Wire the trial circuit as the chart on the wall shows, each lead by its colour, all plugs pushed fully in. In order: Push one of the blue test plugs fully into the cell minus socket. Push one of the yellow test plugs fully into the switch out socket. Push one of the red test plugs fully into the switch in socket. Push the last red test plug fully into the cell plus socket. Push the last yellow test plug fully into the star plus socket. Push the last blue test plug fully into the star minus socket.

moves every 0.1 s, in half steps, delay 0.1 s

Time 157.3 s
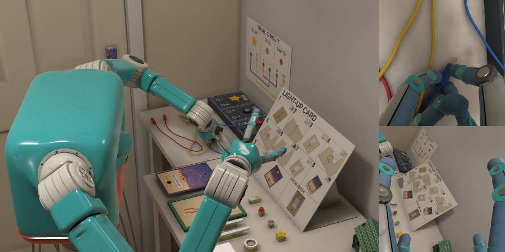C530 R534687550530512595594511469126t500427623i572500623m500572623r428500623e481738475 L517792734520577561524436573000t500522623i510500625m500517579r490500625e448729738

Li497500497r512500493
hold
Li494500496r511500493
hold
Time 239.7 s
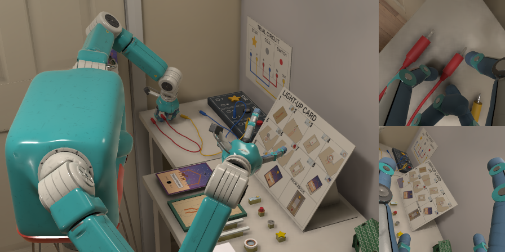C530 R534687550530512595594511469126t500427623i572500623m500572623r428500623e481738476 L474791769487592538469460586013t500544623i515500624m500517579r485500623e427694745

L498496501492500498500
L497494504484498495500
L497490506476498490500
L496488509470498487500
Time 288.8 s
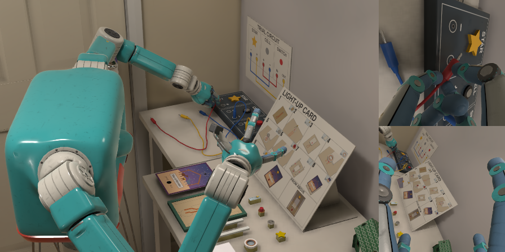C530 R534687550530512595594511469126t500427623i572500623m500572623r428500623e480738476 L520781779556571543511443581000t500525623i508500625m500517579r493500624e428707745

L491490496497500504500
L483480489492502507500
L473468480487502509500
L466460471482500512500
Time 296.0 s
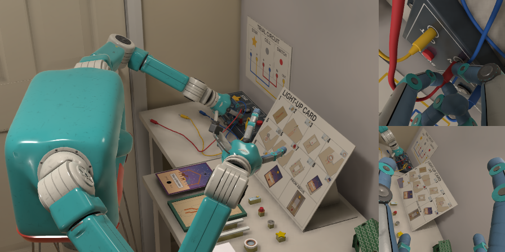C530 R534687550530512595594511469126t500427623i572500623m500572623r428500623e480738476 L542777748576560526446580473000t500525623i507500622m500517579r491500623e438713744

L497520499
L496526497i500500502r504500500
L496526497i497500501r506500499
L496522500i495500500r508500499
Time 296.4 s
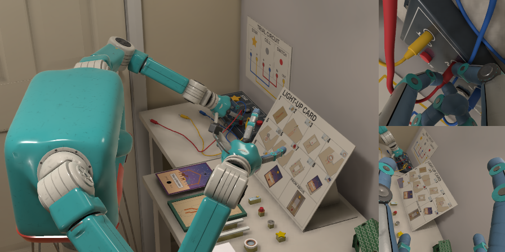C530 R534687550530511595594511469126t500427623i572500623m500572623r428500623e480738476 L542779749576559526446580474000t500525623i508500624m500517579r492500624e438715744

L499518498i494500500r509500498
L499512498i493500498r510500497
L502502499i491500496r511500495
L503494501
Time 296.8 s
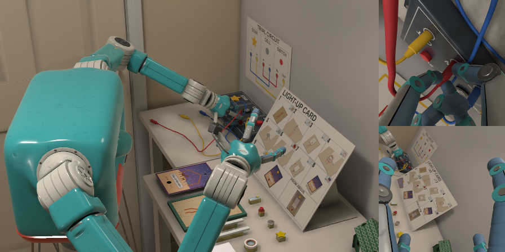C530 R534687550530512595594511469126t500427623i572500623m500572623r428500623e480738476 L541779749576560526446580474000t500525623i508500625m500517579r492500625e437714744

L504492500
Li501500498r498500499
Li504500499r495500500
Li505500499r493500500
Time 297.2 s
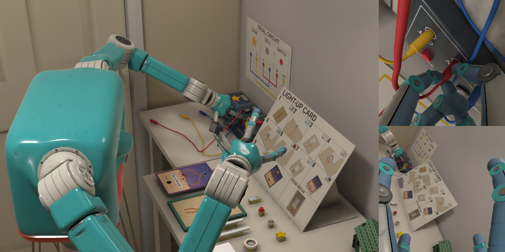C530 R534687550530512595594511469126t500427623i572500623m500572623r428500623e480738476 L542778749575561526445579473000t500525623i509500624m500517579r490500625e438713744

Li500500498r497500499
L497498499i497500499r503500498
Lr506500499
Li497500500r505500499
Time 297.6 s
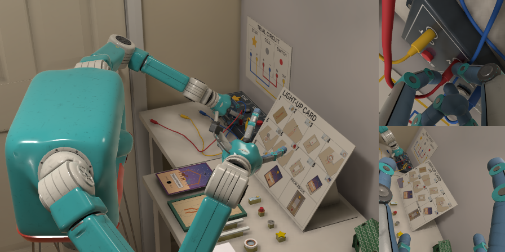C530 R534687550530512595594511469126t500427623i572500623m500572623r428500623e480738476 L542778748575561526445579473000t500525623i509500623m500517579r490500624e438713744

hold
Li508500500r494500500
Lr492500500
Li508500500r492500500
Li506500500
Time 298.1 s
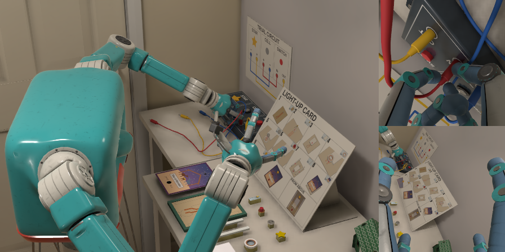C530 R534687550530512595594511469126t500427623i572500623m500572623r428500623e480738476 L542778748575561526445579473000t500525623i514500623m500517579r486500624e438713744

Li503500500r498500500
Li501500500
Lr501500499
hold
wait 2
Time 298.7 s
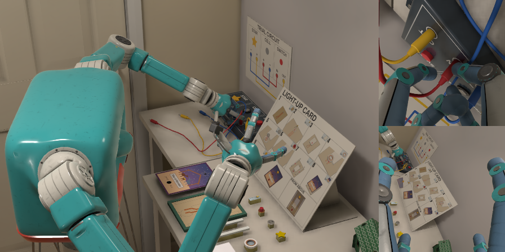C530 R534687550530512595594511469126t500427623i572500623m500572623r428500623e480738476 L542778748575561526445579473000t500525623i517500623m500517579r484500623e438713744

L496490500501500502500
L492482498500502504500
L481472494501504506500
L470466491503508510500
L452464492506512515500
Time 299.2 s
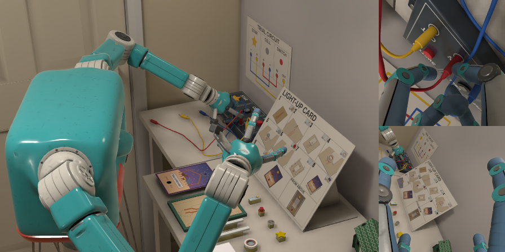C530 R534687550530512595594511469126t500427623i572500623m500572623r428500623e480738476 L539774748574563524442577475000t500525623i517500623m500517579r484500623e436705745

L438466490506514519500
L427470492506516524500
L424478494508518527500
L431488499509520529500
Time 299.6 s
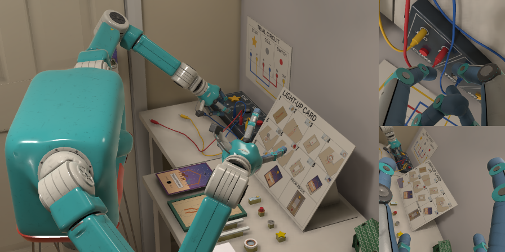C530 R534687550530512595594511469126t500427623i572500623m500572623r428500623e480738476 L526768746566573520429568485000t500525623i517500623m500517579r484500623e433685744

L439494506509522529500
L448498510509522529500
L454500511509520529500
L455500513509520529500
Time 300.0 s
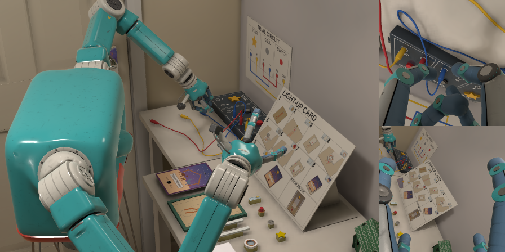C530 R534687550530512595594511469126t500427623i572500623m500572623r428500623e480738476 L513768747551584517415552502000t500525623i517500623m500517579r484500623e431674741

L458500514509522529500
L457500512507522530500
L455500513507522530500
L455500513509522529500
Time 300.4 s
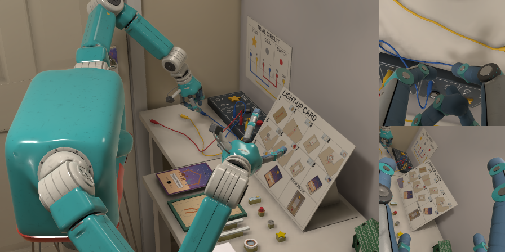C530 R534687550530512595594511469126t500427623i572500623m500572623r428500623e480738476 L504768750535592516407532518000t500525623i517500623m500517579r484500623e431670739

L457500512509522529500
L457500512509520529500
L458502514509520529500
L456502515509522529500
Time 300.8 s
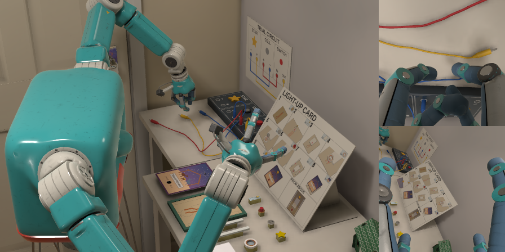C530 R534687550530512595594511469126t500427623i572500623m500572623r428500623e480738476 L494769753517597519407510534000t500525623i517500623m500517579r484500623e431669739

L457502512509522529500
L457502512508520527500
L459504513508520527500
L460510515508518527500
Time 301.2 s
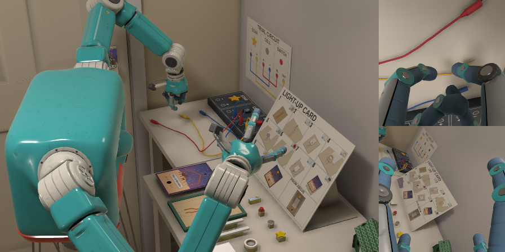C530 R534687550530512595594511469126t500427623i572500623m500572623r428500623e480738476 L485770756499597523413488548000t500525623i517500623m500517579r484500623e431670739

L462516514509518525500
L464522513508516523500
L464528513508516523500
L466530514507516521500
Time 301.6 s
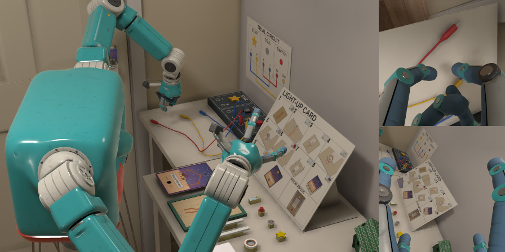C530 R534687550530512595594511469126t500427623i572500623m500572623r428500623e480738476 L476774759485594530424469558000t500525623i517500623m500517579r484500623e431676741

L466530514507516521500
L466532514507516521500
L468530513507514521500
L472526511506514519500
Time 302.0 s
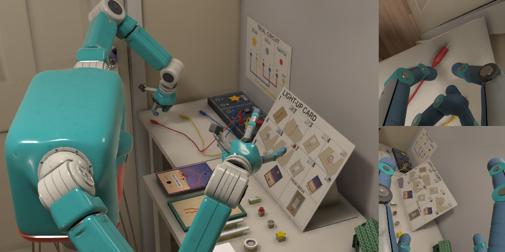C530 R534687550530512595594511469126t500427623i572500623m500572623r428500623e480738476 L469781762474589537438455564000t500525623i517500623m500517579r484500623e431684744

L475522509506512515500
L481516506504508512500
L487510505502506508500
hold
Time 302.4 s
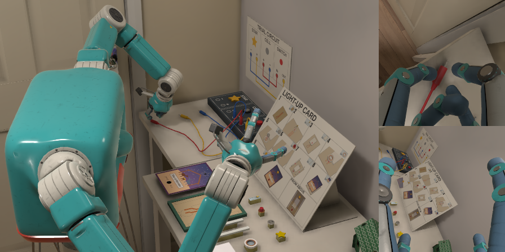C530 R534687550530512595594511469126t500427623i572500623m500572623r428500623e480738476 L464786764468585543448447567000t500525623i517500623m500517579r484500623e431689744

hold
hold
L503502501500494500500
L507506501500486500500
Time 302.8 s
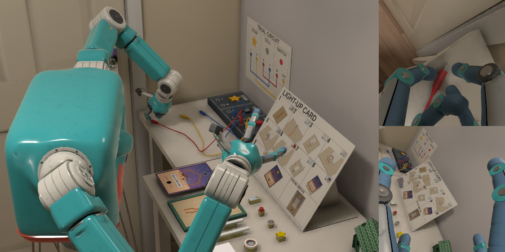C530 R534687550530512595594511469126t500427623i572500623m500572623r428500623e480738476 L464786764467584543448446566000t500525623i517500623m500517579r484500623e431690745

L512508501500478500500
L512510498500474500500
L509514500501478502500
L504514500501486502500
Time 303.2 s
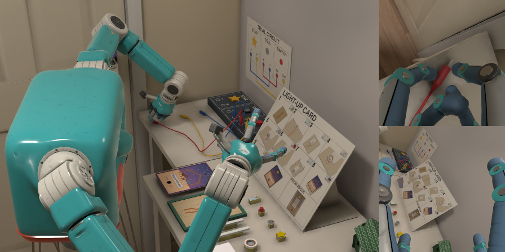C530 R534687550530512595594511469126t500427623i572500623m500572623r428500623e480738476 L466789764460584537438446556000t500525623i517500623m500517579r484500623e433698745

L501512502
L500508500
L500504500
hold
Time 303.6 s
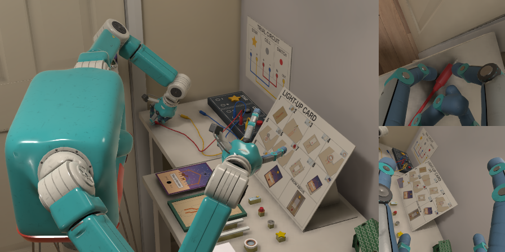C530 R534687550530512595594511469126t500427623i572500623m500572623r428500623e480738476 L467792764458584536437445555000t500525623i517500623m500517579r484500623e433701745

hold
hold
L496498502
L495500503
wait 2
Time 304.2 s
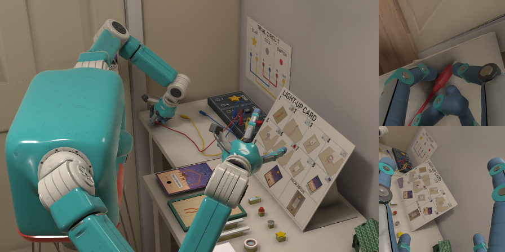C530 R534687550530512595594511469126t500427623i572500623m500572623r428500623e480738476 L466792765458584536437445555000t500525623i517500623m500517579r484500623e433701745

hold
Li492500500r508500500
hold
Li492500500r508500500
Li494500500r508500499
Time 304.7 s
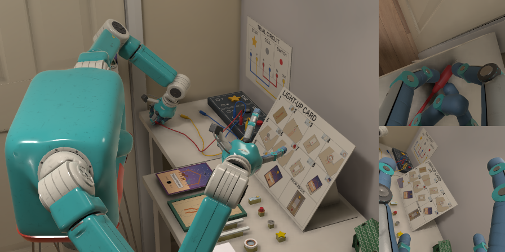C530 R534687550530512595594511469126t500427623i572500623m500572623r428500623e480738476 L466792765459584536437445555000t500525623i512500624m500517579r489500624e433700745

Li491500499r508500499
Lr508500499
Li489500497r511500497
Li488500496r513500494
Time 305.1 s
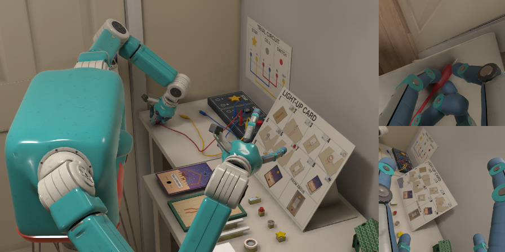C530 R534687550530512595594511469126t500427623i572500623m500572623r428500623e480738476 L466791764459584536437445555000t500525623i511500626m500517579r491500626e433700745

Li488500495
Lr508500495
Lr505500496
hold
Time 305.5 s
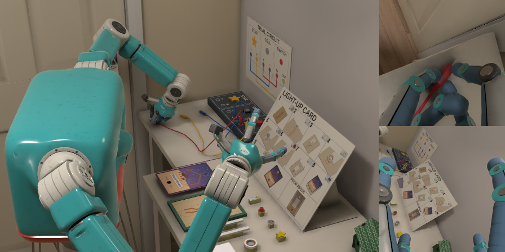C530 R534687550530512595594511469126t500427623i572500623m500572623r428500623e480738476 L466791764459584536437445555000t500525623i510500626m500517579r490500626e433700745

hold
L498498501r505500497
L498492501r507500496
L498484501
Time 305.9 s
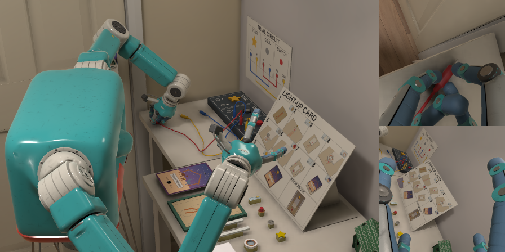C530 R534687550530512595594511469126t500427623i572500623m500572623r428500623e480738476 L466791764458584536437445555000t500525623i508500626m500517579r488500625e433700745

L498478501i491500496r509500495
L498478501
L500484500
L500490500
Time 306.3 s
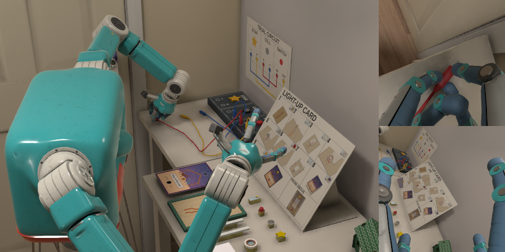C530 R534687550530512595594511469126t500427623i572500623m500572623r428500623e480738476 L466787764459584536437445555000t500525623i509500626m500517579r489500625e433696745

hold
hold
hold
L504496500501504497500
L512494501501508497500
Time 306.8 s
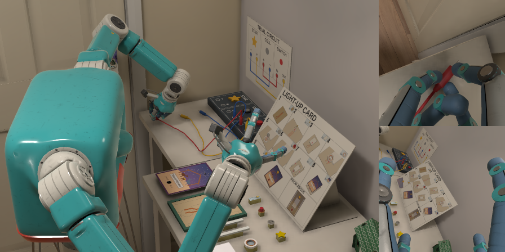C530 R534687550530512595594511469126t500427623i572500623m500572623r428500623e480738476 L467787764459584536437445555000t500525623i509500626m500517579r489500625e433696745

L522492504501516497500
L531492503501524497500
L540488506502530495500
L545486507502534495500
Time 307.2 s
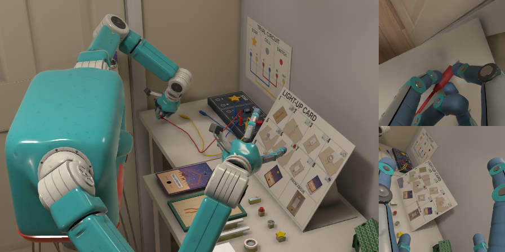C530 R534687550530512595594511469126t500427623i572500623m500572623r428500623e480738476 L473785765468584543445446564000t500525623i509500626m500517579r489500625e433696745

L548484508502536495500
L549486506502536495500
L547486506502536495500
L547486506502536495500
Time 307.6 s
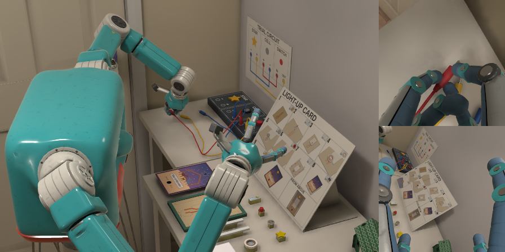C530 R534687550530512595594511469126t500427623i572500623m500572623r428500623e480738476 L484783767483585551463447576000t500525623i509500626m500517579r489500625e434695745

L548486508502536495500
L549486510502536495500
L552488513502536495500
L552488515501534493500
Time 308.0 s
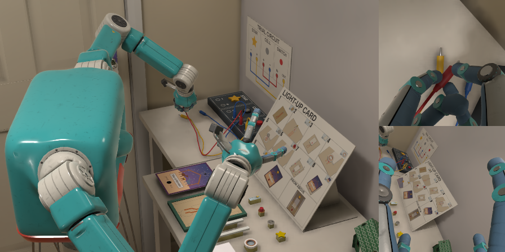C530 R534687550530512595594511469126t500427623i572500623m500572623r428500623e480738476 L495780769501584554482447583000t500525623i509500626m500517579r489500625e435695745

L554490516501536493500
L555490518503536494500
L557492517502536495500
L556492520502536495500
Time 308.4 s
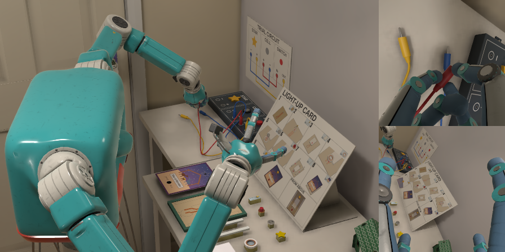C530 R534687550530512595594511469126t500427623i572500623m500572623r428500623e480738476 L508779773518583552502446584000t500525623i509500626m500517579r489500625e436697745

L556496520502534495500
L553500519502532495500
L545504516502526495500
L536506512502520495500
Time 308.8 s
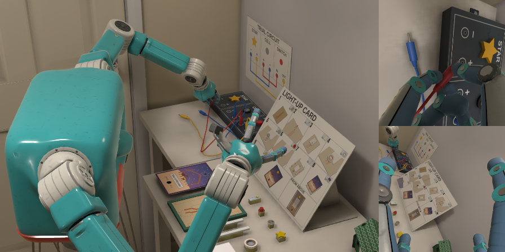C530 R534687550530512595594511469126t500427623i572500623m500572623r428500623e480738476 L520779777532582547520445581000t500525623i509500626m500517579r489500625e439701745

L525508509501514497500
L516506505501508497500
L507502501500504500500
hold
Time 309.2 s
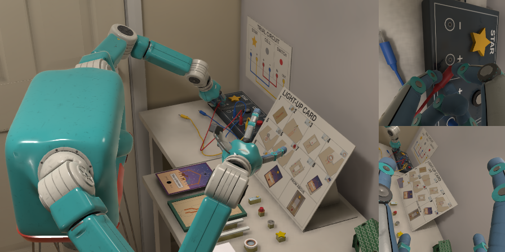C530 R534687550530512595594511469126t500427623i572500623m500572623r428500623e480738476 L524781778537581545525444579000t500525623i509500626m500517579r489500625e440704745

L498496501
hold
L498498501
L500502500
L500506500498500501500
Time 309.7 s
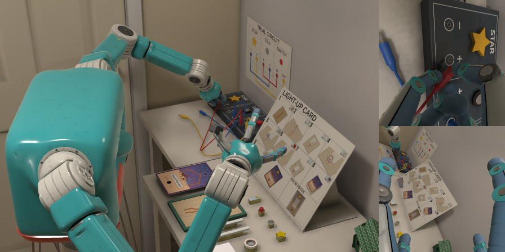C530 R534687550530512595594511469126t500427623i572500623m500572623r428500623e480738476 L524781778537581545525445579000t500525623i509500626m500517579r489500625e440705744

L500508500
L500510500498500501500
L500510500496500502500
L500506500
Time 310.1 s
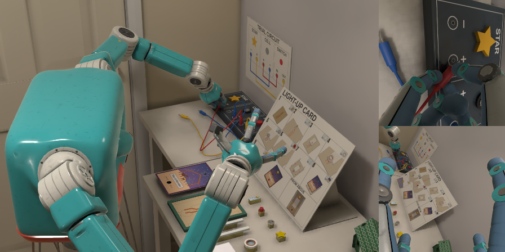C530 R534687550530512595594511469126t500427623i572500623m500572623r428500623e480738476 L524783778536583544526446580000t500525623i509500626m500517579r489500625e441707744

L498502501
hold
hold
Li508500501r494500500
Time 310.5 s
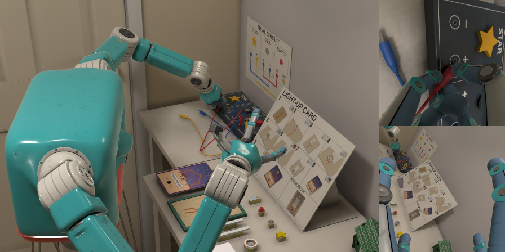C530 R534687550530512595594511469126t500427623i572500623m500572623r428500623e480738476 L524783778536583543526447580000t500525623i508500626m500517579r488500625e441707744

Lr492500500
Li508500501r492500500
Li508500500r496500500
Li507500500r501500500
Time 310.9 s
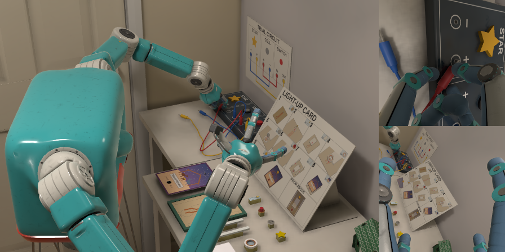C530 R534687550530512595594511469126t500427623i572500623m500572623r428500623e480738476 L524784778535583543526447581000t500525623i516500626m500517579r481500624e441707744

L499498498i502500499
Li499500498r502500499
hold
Li499500498
